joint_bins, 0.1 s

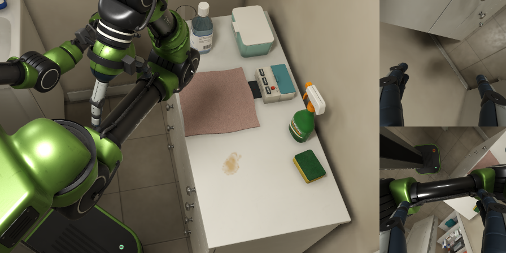R joints -3 77 129 -2 113 1, 268 -209 1365, 0 0 -100, 100 0 0, 126, tips 0 -75 146, 12 74 147, -12 74 147. L joints 0 37 53 0 -102 0, 727 220 767, 48 0 -88, -88 0 -48, 126, tips 0 75 145, 12 -74 147, -12 -74 147. Torso joints 569. Camera -30 -550 2012, 42 25 -87, 56 -83 3

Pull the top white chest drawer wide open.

127 126 127 135 127 131 252 128 132 128 128 124 128 128 124 128 128 121 138 130 132 124 247 128 122 128 128 134 128 128 134 128 128
